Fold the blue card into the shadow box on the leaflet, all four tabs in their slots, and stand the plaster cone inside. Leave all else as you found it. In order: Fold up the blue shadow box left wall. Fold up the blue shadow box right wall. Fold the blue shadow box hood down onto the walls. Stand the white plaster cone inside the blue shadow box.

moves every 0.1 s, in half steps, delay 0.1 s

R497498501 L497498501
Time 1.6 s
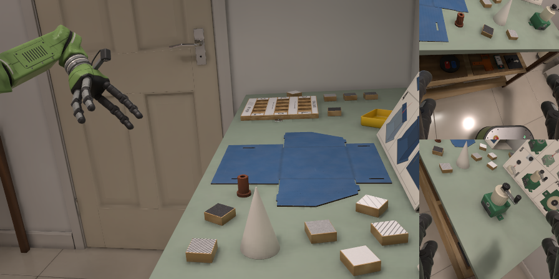C518 R448546311570556545569466436126t518426647i518574647m482574647r482426647e346533328 L439559478551561439452462421126t518574647i518426647m482426647r482574647e376525446

B500502501
B500506502
B501513504
B502521506
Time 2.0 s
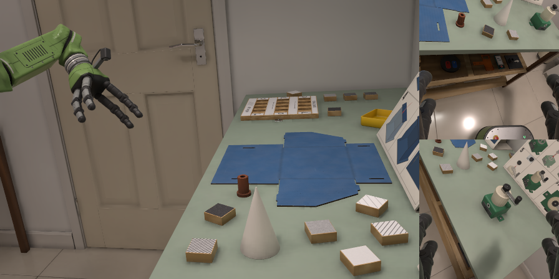C518 R449546313569556546569466436126t518426647i518574647m482574647r482426647e347533329 L440558479551561440452462421126t518574647i518426647m482426647r482574647e376524447

B502528508
L503504507 B502534510
B503540513
B503545515
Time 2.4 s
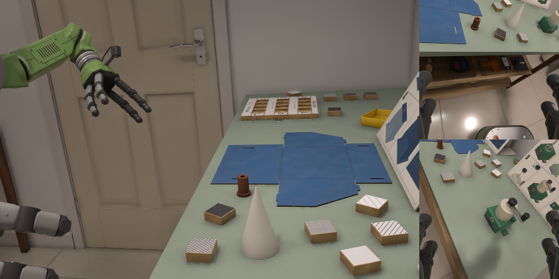C518 R458546326568556547571466438126t518426647i518574647m482574647r482426647e354533339 L444559492553561441454462420126t518574647i518426647m482426647r482574647e381525457

B503550516
B503555517
B504559518
B504563519
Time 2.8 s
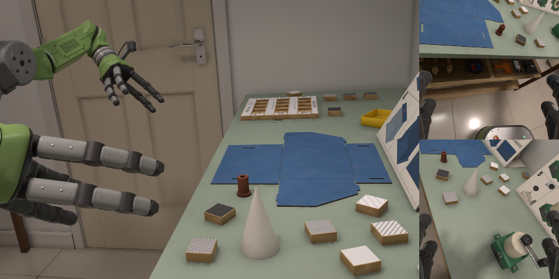C518 R472546350566556550574466441126t518426647i518574647m482574647r482426647e367533357 L451558515555561444458462418126t518574647i518426647m482426647r482574647e389525476

B503565520
B503567521
B504568521
B504570521
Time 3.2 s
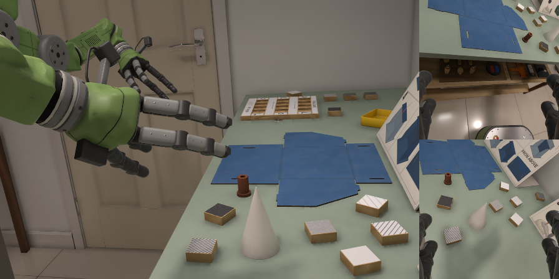C518 R488546382563556554577466446126t518426647i518574647m482574647r482426647e383533381 L458559545559561447463462415126t518574647i518426647m482426647r482574647e398525502

B504568521
B504568521
B504566521
B504564520
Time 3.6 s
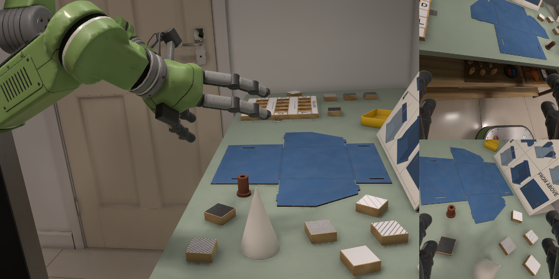C518 R504546415560556558580466450126t518426647i518574647m482574647r482426647e398533409 L463559577562561450468462413126t518574647i518426647m482426647r482574647e406525530

B503560519
B503557517
B503553516
B503548515
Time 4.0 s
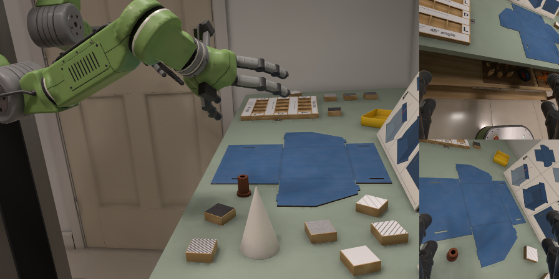C518 R515546445556556561582466455126t518426647i518574647m482574647r482426647e411533434 L466559605564561454472462412126t518574647i518426647m482426647r482574647e412524555

B503542514
B502537512
B502531509
B502523507
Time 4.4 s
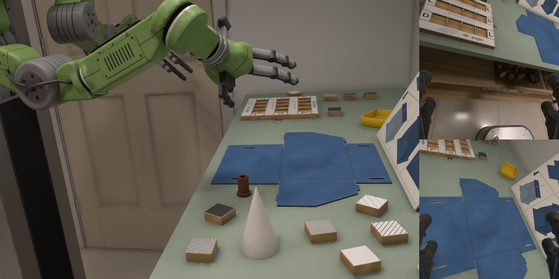C518 R522546467554556563584466458126t518426647i518574647m482574647r482426647e419533453 L467559624566561456476462411126t518574647i518426647m482426647r482574647e415524573

B502516505
B501510503
hold
hold
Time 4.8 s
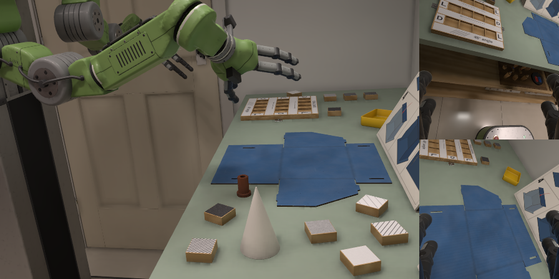C518 R525546474553556563585466459126t518426647i518574647m482574647r482426647e422533460 L468559631566561457477462410126t518574647i518426647m482426647r482574647e416524581

hold
hold
hold
hold
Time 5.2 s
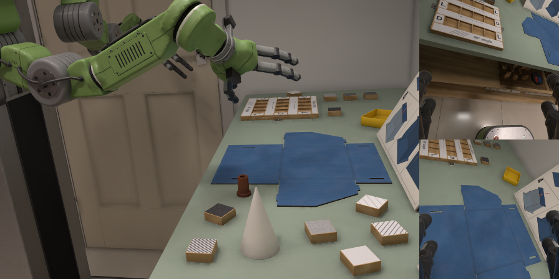C518 R524546474553556563585466459126t518426647i518574647m482574647r482426647e422533461 L468559630566561457477462410126t518574647i518426647m482426647r482574647e416525581

hold
hold
hold
hold
hold
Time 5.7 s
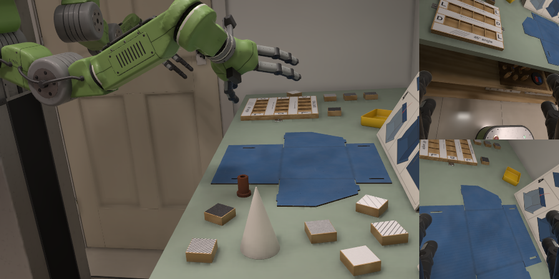C518 R524546474553556563585466459126t518426647i518574647m482574647r482426647e422533461 L468559631566561457477462410126t518574647i518426647m482426647r482574647e416525581

hold
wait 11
R499500494501506510500t500502500i500499500m500499500r500501500 L512496486504502505500t500498500i500502500m500502500r500498500
R500502488501514520500t500507500i500493500m500493500r500507500 L526492471506502509500t500493500i500507500m500507500r500493500
R503504485502518525500t500512500i500488500m500488500r500512500 L535492461507502512500t500488500i500512500m500512500r500488500
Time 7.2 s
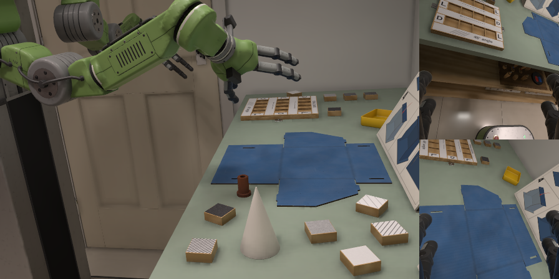C518 R524546474553557563585468458126t518426647i518574647m482574647r482426647e422532460 L469559630566562457477462410126t518574647i518426647m482426647r482574647e417525581

R502506487502516525500t500511500i500489500m500489500r500511500 L535492461506502513500t500489500i500511500m500511500r500489500
R502504487502516525500t500509499i500490499m500490499r500510499 L534492462507504514500t500491500i500511500m500511500r500489500
R502502487502516525500t500506500i500489500m500489500r500511500 L533490464508504513500t500494500i500511500m500511500r500489500
R502502487502518525500t500505500i500489500m500489500r500511500 L534492462507504512500t500495500i500511500m500511500r500489500
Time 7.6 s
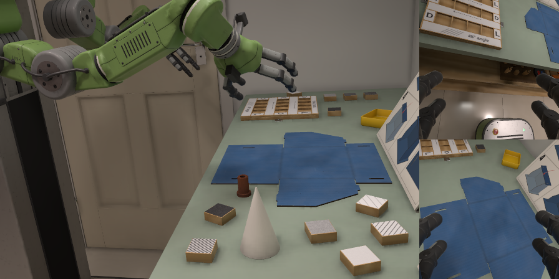C518 R525547471549565558584484447105t518440647i518560647m482560647r482440647e425529460 L476557622558570459479465409105t518561647i518439647m482439647r482561647e417526575

R503502485501518524500t500505500i500488500m500488500r500512500 L537492462507504512500t500495500i500511500m500511500r500489500
R503504485501518524500t500506500i500489498m500489498r500511498 L542494458507504512500t500494500i500511498m500511498r500489498
R502506482501518524500t500508500i500489493m500489493r500511493 L544494455507502512500t500492499i500511493m500511493r500489493
R503508481499520523500t500508500i500488488m500488488r500512488 L547496450507502512500t500492499i500512488m500512488r500488488
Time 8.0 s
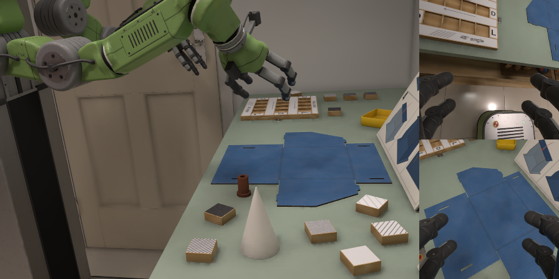C518 R526548468543573553578499437085t518446647i518547646m482547646r482453646e429525459 L484556614550578462479468407085t518554647i518453647m482453647r482547647e417526572

R504506479499520523500t500509498i500488486m500488486r500512486 L549494446507502512500t500491498i500513486m500513486r500488486
R504506479497520522500t500509494i500489490m500489490r500511490 L553496444507504512500t500491495i500511490m500511490r500489490
R504506479497520522500t500509491i500489495m500489495r500511495 L557496442507504512500t500491492i500511495m500511495r500489495
R504508479497522522500t500510488i500491498m500491498r500509498 L559498438507504512500t500490488i500509498m500509498r500491498
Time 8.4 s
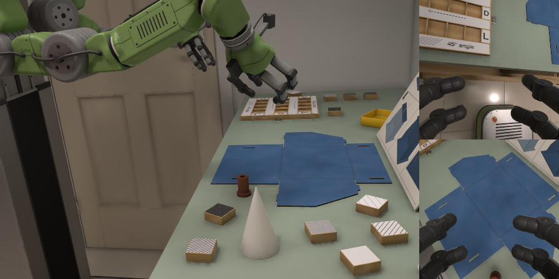C518 R527550463538580547567512427058t518457645i518531632m482531632r482469632e433521458 L494556604542584465481471406058t518543645i518469632m482469632r482532632e418527571

R504508479497522522500t500511489i500494499m500494499r500506499 L559496438507502512500t500489489i500506499m500506499r500494499
R504508479499522521500t500510493 L559496438507502512500t500490492
R497500501500500500500t500507497 L497498501500500500500t500493497
R496498499t500506499 Lt500494499r500499500
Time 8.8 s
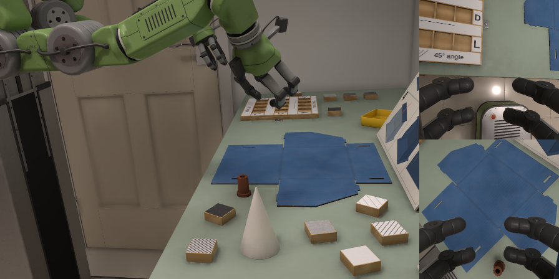C518 R528552460533584543558518420037t518471631i518523631m482523631r482477631e436518457 L503556596536587468481473406037t518530632i518477631m482477631r482523631e421526572

Rt500505499 Lt500495500
Rt500500499i500496499m500496499r500504499 Lt500500499i500504499m500504499r500496499
hold
Rt500498500i500495499m500495499r500505499 L501498498t500499500i500500501m500500501r500501500
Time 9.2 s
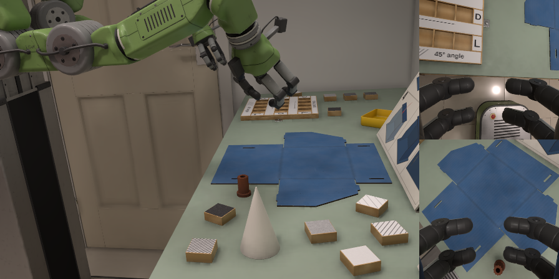C518 R528552460533584543557518420030t518476630i518523630m482523630r482477630e436518457 L502556596536588468481473406030t518524631i518477630m482477630r482522630e421526572

R500502493498510506500t500503501i500502501m500502501r500498501e500498500 L532498509i500498501m500498501r500502501e534508522
R502506482496520514500 L571498523502502504500
R497498501500500500500 L497500501500500500500
hold
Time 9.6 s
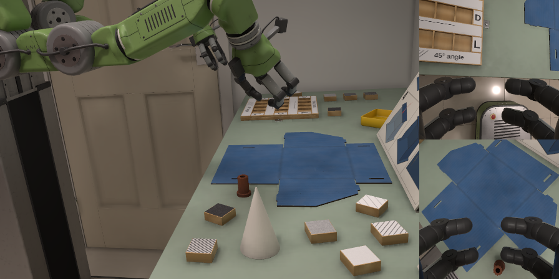C518 R528552460533584543557518420028t518477631i518521630m482521630r482479630e436518457 L503556596536588468481473406029t518523631i518478631m482478631r482522631e421526573

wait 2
L497498501
L496498502
L498498511
L500498522e512504510
L509498534
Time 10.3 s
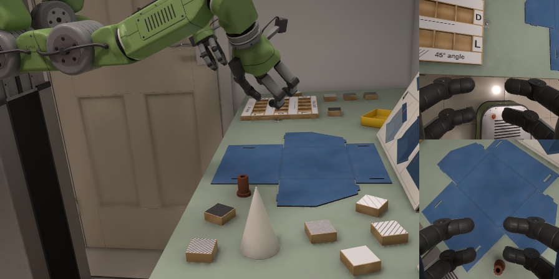C518 R528552460533584543557518420029t518478631i518522631m482522631r482478631e436518457 L503556597536588468481473406029t518523631i518478631m482478631r482522631e422526573

L521500545
L540498552
L549498549
L534498529
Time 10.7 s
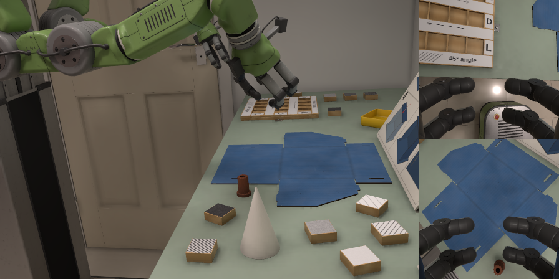C518 R528552460533584543557518420029t518478631i518522631m482522631r482478631e436518457 L507556605536588467481473406029t518523631i518478631m482478631r482522631e428525579

L512498510
hold
hold
hold
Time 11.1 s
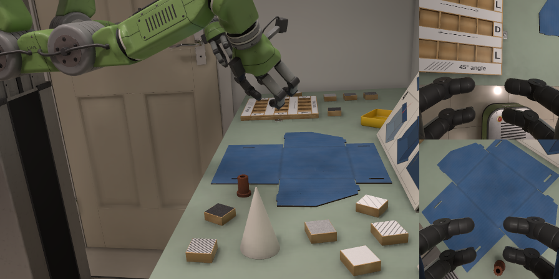C518 R528552460533584543557518420029t518478631i518522631m482522631r482478631e436518457 L512556609536588467481473406029t518523631i518478631m482478631r482522631e433525583

hold
L498500499
hold
L497498498
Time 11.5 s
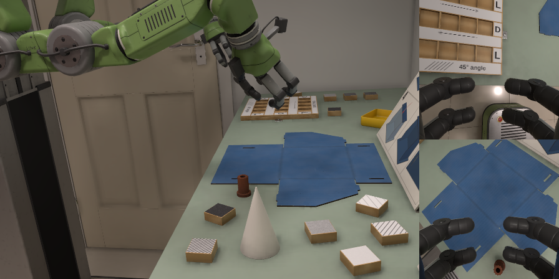C518 R528552460533584543557518420029t518478631i518522631m482522631r482478631e436518457 L512556609536588468481473406029t518523631i518478631m482478631r482522631e433525582

hold
hold
R499500497500502500500 L504498498
R502504489497510508500 L538498486501500503500
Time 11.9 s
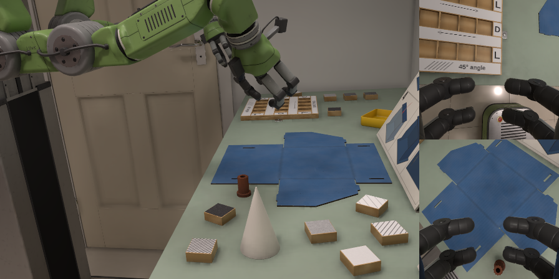C518 R528552460533584543557518420029t518478631i518522631m482522631r482478631e436518457 L512556609536588468481473406029t518523631i518478631m482478631r482522631e432525582

R503506481496520514500 L574498474503502507500
R506508476495526518500 L594500466505502508500
R507510474494528520500 L595500457506502506500
R506510473494528520500 L581500441506502509500
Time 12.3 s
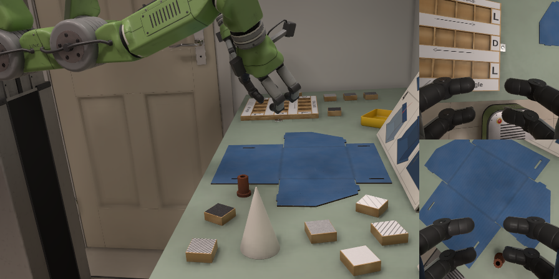C518 R529554456530588536543521412029t518478631i518522631m482522631r482478631e438516457 L527557604531590469481474405029t518523631i518478631m482478631r482522631e442523585

R503508473494528520500 L566500424507502512500
R502508475495526518500 L549502410508502513500
R502506475495524518500 L537502403510504514500
R504508476494524517500 L531504398510504514500
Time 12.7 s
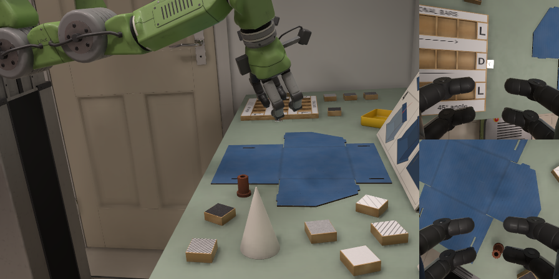C518 R530556451523593528523523405029t518478631i518522631m482522631r482478631e443513456 L540557588522594473482477404029t518523631i518478631m482478631r482522631e454519582

R505508477494524517500 L532504399508504513500
R505508477494524517500 L531506401507504514500
R505508477494524517500 L531504401507504514500
R505508477495524516500 L532504399507504514500
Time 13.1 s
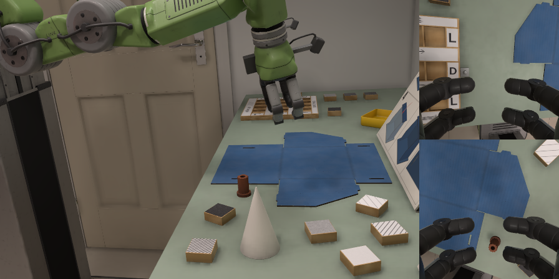C518 R531558446515597521504520402029t518478631i518522631m482522631r482478631e448508455 L546559568511597478481481404029t518523631i518478631m482478631r482522631e462514574

R504508476496524517500 L531504401507504514500
R504508476496524517500 L531504401509504515500
R503508478495524516500 L527504408508504513500
R502504487496516509500 L518500440505502508500
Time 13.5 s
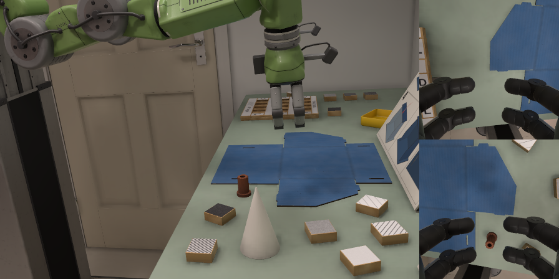C518 R533560441506599516485517403029t518478631i518522631m482522631r482478631e454503453 L553561548499599484480485403029t518523631i518478631m482478631r482522631e475507565

L505498477
hold
Re507532500 Le502536501
L495498504
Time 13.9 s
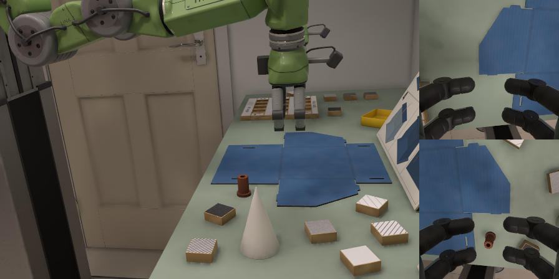C518 R533561439504599515479515403029t518478631i518522631m482522631r482478631e456502453 L555561542496599486480485403029t518523631i518478631m482478631r482522631e480503560

hold
hold
R499546490499498502500 L499544494
R499588483 L498588492
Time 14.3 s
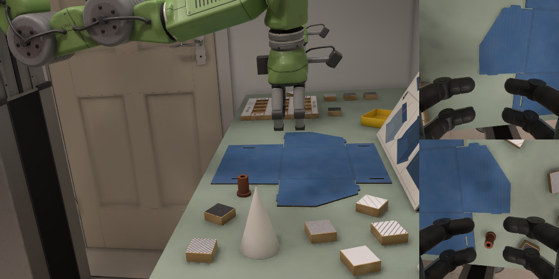C518 R533561439504599515480515403029t518478631i518522631m482522631r482478631e456506453 L555561542497599486480485403029t518523631i518478631m482478631r482522631e480505560

R500612478 L498614489
R503604481 L499606490
R499594487 L497594493
R497582493 L496582495
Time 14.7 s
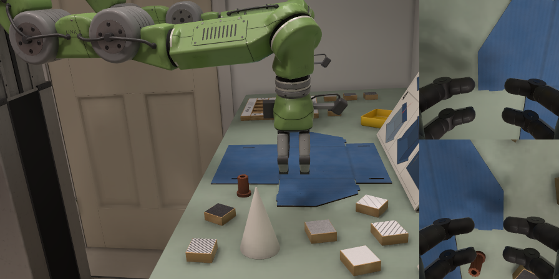C518 R534583435502599515480515403029t518478631i518522631m482522631r482478631e458513450 L555583540496599486480485403029t518523631i518478631m482478631r482522631e480514559

R497572498 L497572498
R497564498 L496566499
R496540499 L497540501
R497514501
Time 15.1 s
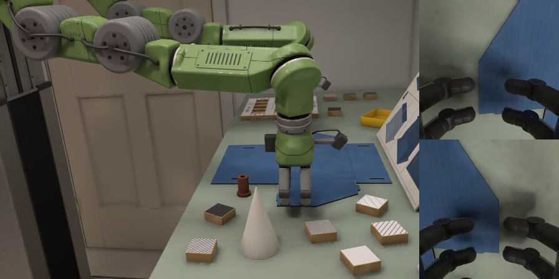C518 R533597435502599515480515403029t518478631i518522631m482522631r482478631e460518450 L555598540496599486480485403029t518523631i518478631m482478631r482522631e482519559

Le494516501
R497496501
hold
R497500501 L497498501e500506500
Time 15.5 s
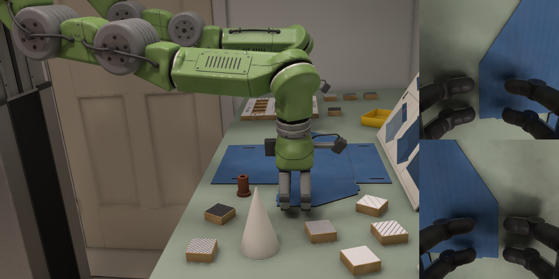C518 R533598435503599514480515403029t518478631i518522631m482522631r482478631e460519450 L555598540497599486480485403029t518523631i518478631m482478631r482522631e481521559

R496506502500498500500 L497506501
R495512504 L496512499
R496512507 L495512497499498497500
R499508509 L494508494
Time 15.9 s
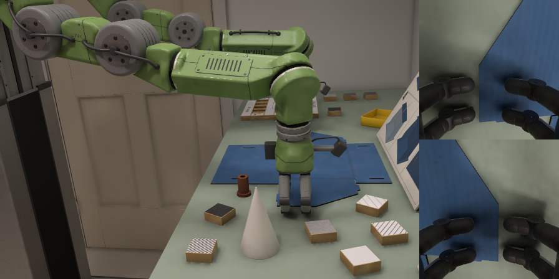C518 R533600435502599514481515403029t518478631i518522630m482522631r482478631e460519450 L555600540497599486480485403029t518523631i518478631m482478631r482522631e481521559

R498504513 L492506490500500500500
R499504516 L493506486
R500504519 L494504484
R500504519 L494504484
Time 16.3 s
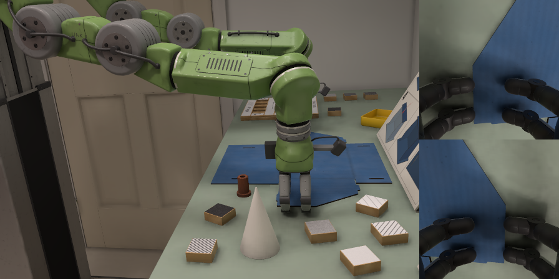C518 R534600437503599514481514403029t518478631i518523630m482523630r482478631e460519450 L554600538498599486480486403030t518523631i518477630m482477630r482522631e481522558

L493504486
R498504513i500496500m500496500 Li500504500
R498502511 L494502491m500505500
R498498511i500493499m500494499 L495498492i500507499m500507499
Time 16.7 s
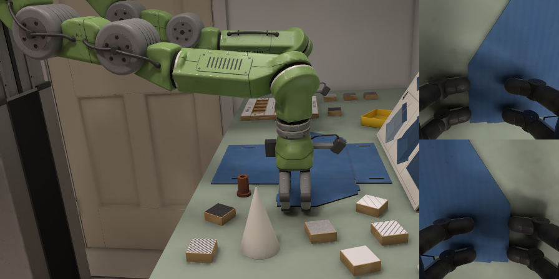C518 R534600438503599513481514403033t518478631i518527632m482527631r482478631e460519451 L554600537498599486480486403034t518523631i518473631m482473631r482522631e481522557

R498494511m500493499 L495494492
R498488511i500491498m500492498 L494488494i500509498m500509498
R498480511m500491498 L493480493i500510497
R498474511i500489497m500489497 L492474490m500511497
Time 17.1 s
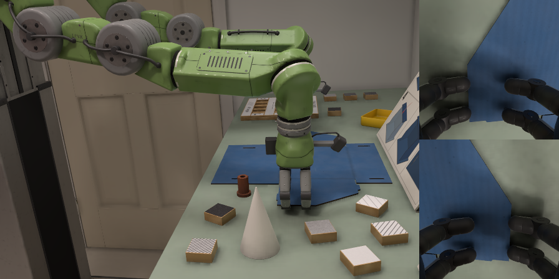C518 R534598438502599514481514403034t518478631i518527632m482527632r482478631e460519451 L554598537497599486480486403034t518523631i518473632m482473632r482522631e480522557

R498470513i500488496m500489496e499498504 L493470488i500511496
R499470516m500488496 L493470486i500512496m500512496
R500472519i500488495m500488495 L495470482i500512495e500494493
R502470523i500487495m500488495 L493470478i500512495m500512495e501496491
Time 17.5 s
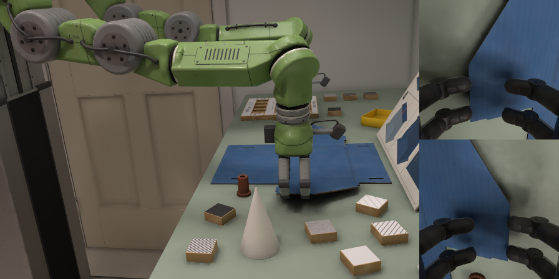C518 R534592439503599513481514403033t518478631i518526632m482526632r482478631e459519452 L554592536498599486481486403033t518523631i518474632m482474632r482522631e479521557

R502468525i500487495m500487495 L492468476i500513494m500513495
R504468531503500499500i500487495m500487495 L492468471m500513495
R504470534i500487495 L490470467i500513495m500513496
R505474537m500488496 L490472465
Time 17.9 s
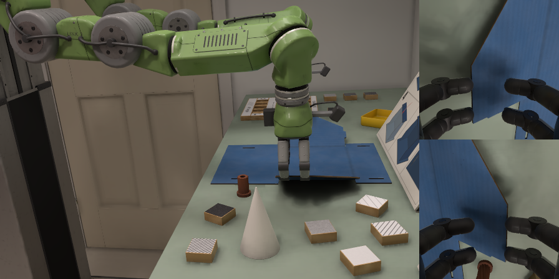C518 R535585441503599513480513403030t518478631i518523630m482523630r482478631e458516453 L553585534498599487481487403030t518523631i518477630m482476629r482522631e479519556

R504478538 L490478465
R505484539m500492499 L489484462
R504490538i500494500m500494501 L489488462i500506500m500506501
R503492533i500497502m500497503e501500513 L489492469i500503502m500503503
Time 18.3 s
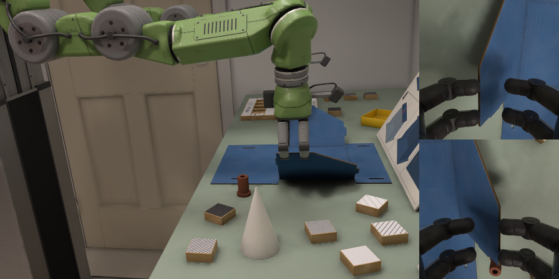C518 R536578446503599513481514403022t518478631i518516626m482516625r482478631e459513455 L552577529498599486480486403023t518523631i518484626m482484626r482522631e478516554

R499492516i500499503m500500504e501504506 L493492486i500501503m500501504
R495494497i500502504m500502505 L497492505i500498504m500498505
R491508477504500501500i500503504m500504505 L502508525497500501500i500497504m500496505
R488526464506500499500i500504503m500505504 L505526539494500501500i500495503m500496504
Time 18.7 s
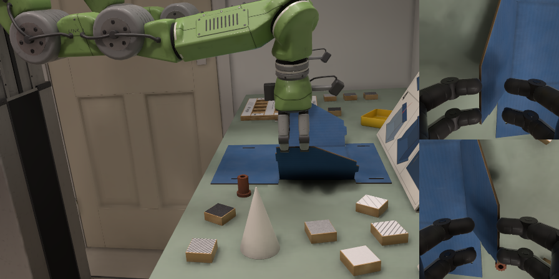C518 R536575447503599514481515403022t518478631i518516629m482516629r482478631e459513456 L552575527497599486480485403022t518523631i518484629m482484630r482522631e478514553

R486544455507500497500i500506502m500505501 L504546548493500500500i500494501m500495501
R487556454507500497500m500505500 L504556548493500500500i500495500m500495499
R488564459507500497500i500504500m500503499 L503564543493500500500
R492564468506500499500 L505562532493500500500
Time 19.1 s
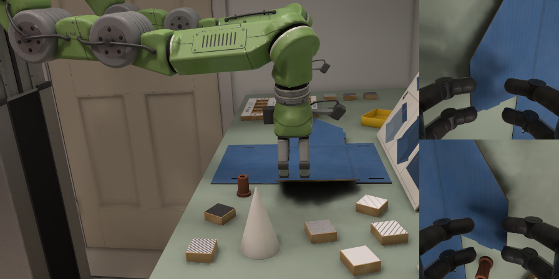C518 R534585439504598519481520404027t518478631i518521631m482521631r482478631e458515451 L554585536496598481480481404028t518523631i518479631m482479631r482522631e479518558

R494550484504500498500 L502550516i500499500
R499530502e503504495 L499530502497498501500e509512501
R505516515501500498500 L498516484
R514508523 L503508473
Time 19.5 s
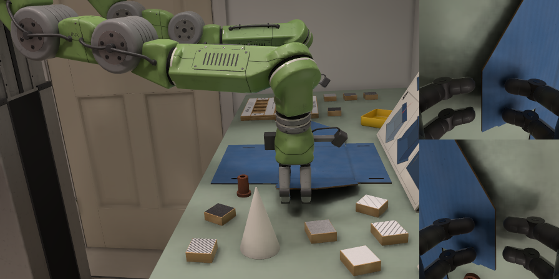C518 R534595436504597522481522404029t518478631i518523631m482522631r482478631e459517448 L554595539495597478481477404029t518523631i518478631m482477630r482522631e481521561

R520506525 L509506468
R521506523 L511506472
R515502514 L509502482
Rt500499500 L502500494
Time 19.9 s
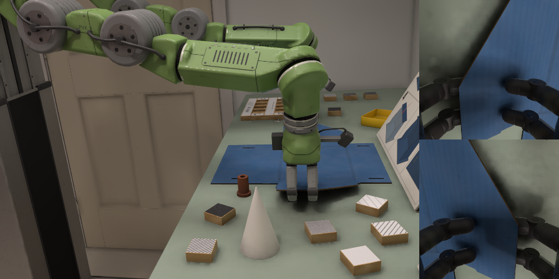C518 R538596441504597522481523404029t518478631i518523631m482522631r482478631e463515449 L557596533495597478481477404029t518523631i518478631m482477630r482522631e484518558

hold
hold
hold
hold
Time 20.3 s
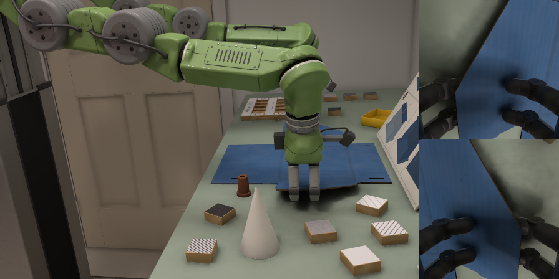C518 R539596441504597522481523404030t518477631i518523631m482522631r482478631e464514449 L557596532496597478481477404029t518523631i518478631m482477630r482522631e485518557

R494498501 L496498502
R493496503
hold
hold
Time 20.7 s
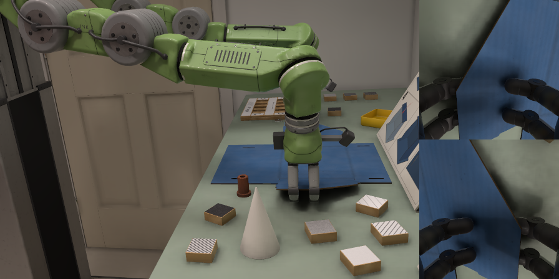C518 R539596441505597522481523404030t518477631i518523631m482522631r482477631e464515450 L557596532496597478481477404029t518523631i518478631m482477630r482523631e485518558

L494498501
hold
Rt500506500i500494500m500495500r500505500 Lt500495500i500505500m500505500r500495500
R494498501 L496496502
